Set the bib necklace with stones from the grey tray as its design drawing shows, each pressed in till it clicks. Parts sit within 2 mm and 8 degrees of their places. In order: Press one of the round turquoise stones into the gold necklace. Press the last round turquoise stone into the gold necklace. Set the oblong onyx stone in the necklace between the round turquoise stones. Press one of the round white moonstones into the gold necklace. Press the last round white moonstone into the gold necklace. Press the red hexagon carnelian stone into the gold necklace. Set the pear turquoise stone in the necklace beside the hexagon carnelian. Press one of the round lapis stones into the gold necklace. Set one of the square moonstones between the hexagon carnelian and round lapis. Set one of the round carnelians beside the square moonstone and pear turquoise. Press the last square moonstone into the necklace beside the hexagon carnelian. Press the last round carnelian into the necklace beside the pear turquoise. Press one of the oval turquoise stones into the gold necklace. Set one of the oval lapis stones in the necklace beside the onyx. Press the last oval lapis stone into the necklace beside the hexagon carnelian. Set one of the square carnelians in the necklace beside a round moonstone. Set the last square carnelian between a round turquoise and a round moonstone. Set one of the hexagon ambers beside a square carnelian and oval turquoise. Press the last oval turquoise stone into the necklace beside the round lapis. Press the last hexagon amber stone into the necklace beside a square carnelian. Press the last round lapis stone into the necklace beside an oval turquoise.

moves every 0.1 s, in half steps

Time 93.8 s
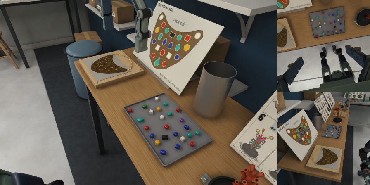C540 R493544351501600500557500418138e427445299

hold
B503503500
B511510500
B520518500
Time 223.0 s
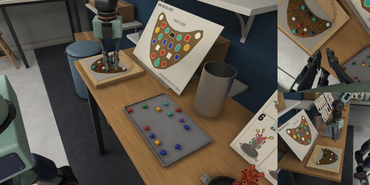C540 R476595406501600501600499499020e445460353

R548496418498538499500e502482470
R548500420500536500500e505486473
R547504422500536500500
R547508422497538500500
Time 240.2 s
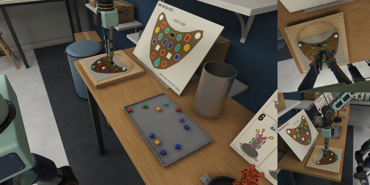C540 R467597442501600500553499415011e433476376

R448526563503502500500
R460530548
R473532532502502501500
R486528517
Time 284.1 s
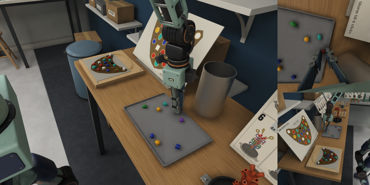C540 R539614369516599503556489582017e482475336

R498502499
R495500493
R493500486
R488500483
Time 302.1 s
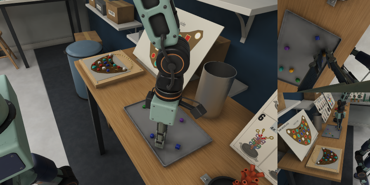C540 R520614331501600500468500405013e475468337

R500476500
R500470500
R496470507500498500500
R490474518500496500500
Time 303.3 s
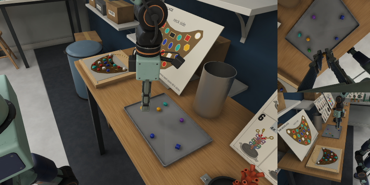C540 R507599357501600500503500400013e456459343

R469486562500462500500
R468486564500462500500
R468486564502462501500
R469488565502462501500
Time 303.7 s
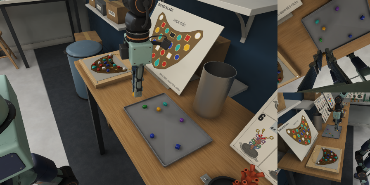C540 R501596371501600500532500405013e451457345

R469490562500462500500
R468490564500462500500
R468490564502462501500
R468492564502462501500
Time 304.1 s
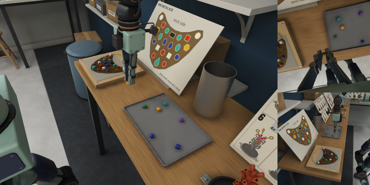C540 R494594385501600500558500418013e448458348

R468494564500462500500
R469496565500462500500
R469498565502462501500
R469498562502462501500e490512525
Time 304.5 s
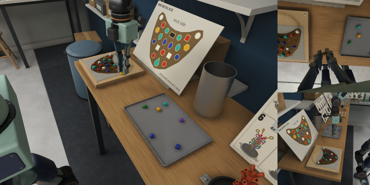C540 R487593399500600500579500438013e446460352

R469498562500464500500e488514527
R466500566500462500500e494516526
R469502565501462498500
R470502564503462500500
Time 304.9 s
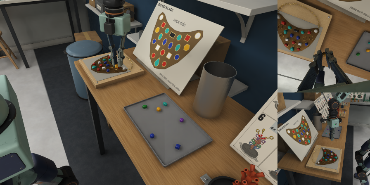C540 R480593413501600500593499463013e444463358

R468504564502462501500
R468506567502462501500
R468508564500464500500
R468506564500462500500
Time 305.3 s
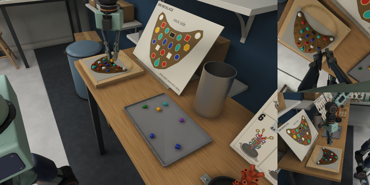C540 R473594428500600500600500491013e444468364

R468508564501462498500
R470508564503462500500
R469510565502462501500
R468510564500464500500
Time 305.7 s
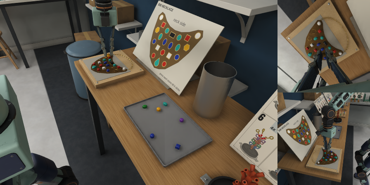C540 R467596440500600500599500517013e444475372

R468514564501466498500
R469516562503468500500
R473520558502472501500
R476522550502476501500
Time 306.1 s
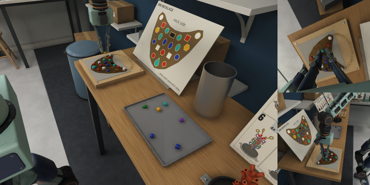C540 R459600455500600500591500542013e443485379

R482526537500480500500
R489526522501486498500
R494520513503492500500
R498512506502494501500
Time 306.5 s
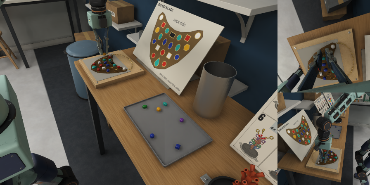C540 R457605460501600500586499550013e443492384

R500508500
hold
hold
R500500500
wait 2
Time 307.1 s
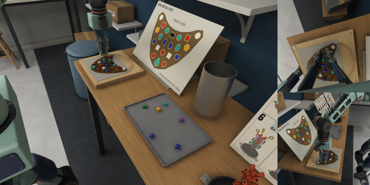C540 R457606460500600500586500552013e443493384

R502508501
R500514503498500499500
R500516503
R499512502
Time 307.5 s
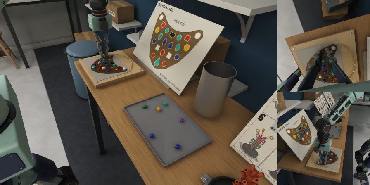C540 R457608460500600500586500552013e443495385

R500508500
R500506500
R500508500
R502512501
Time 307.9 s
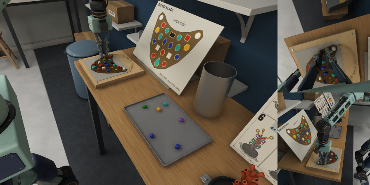C540 R457609460501600500586499552013e443495385

R500518500
R500524500
R500526500
R503528500
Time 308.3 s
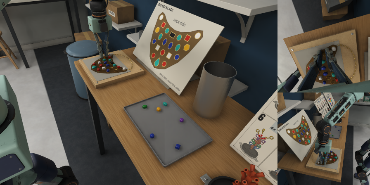C540 R457610460501600500586499551013e443496386

hold
hold
hold
R501516498
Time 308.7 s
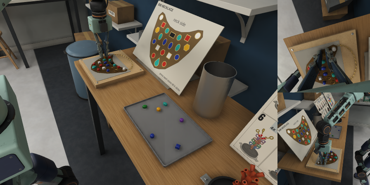C540 R457610460501600500586499552013e443497386

R501506498
R501500498
R503496500
hold
hold
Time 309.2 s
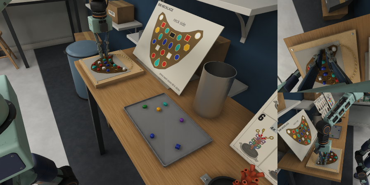C540 R457610460500600500586500552013e443496385

R502498501500500500510
R500500500500500500504
hold
hold
